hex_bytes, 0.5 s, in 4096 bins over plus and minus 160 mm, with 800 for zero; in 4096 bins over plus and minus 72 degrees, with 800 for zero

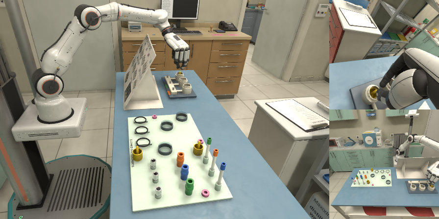R 107 439 1228, 4 100 -4, 76 -6 -65, 0, tips 22 54 174, 23 81 176, 9 62 100, -14 57 89, -30 56 81. Base. Camera 541, 2 52 86, 100 -4 0

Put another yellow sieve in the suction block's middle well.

8078027DB800800800F228027FA80080C7E48008017FA80380180280880280A7F1800800800
